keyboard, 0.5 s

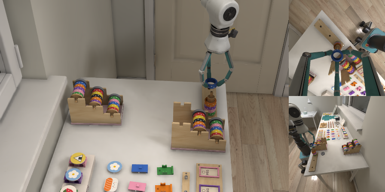R 216 943 1204, -5 100 1, 18 2 -98, 36, tips 0 -23 198, 22 13 199, -21 13 199. Base. Camera 1115, -1 64 77, 100 2 0

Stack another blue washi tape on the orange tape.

> d2 f32 w1 x15
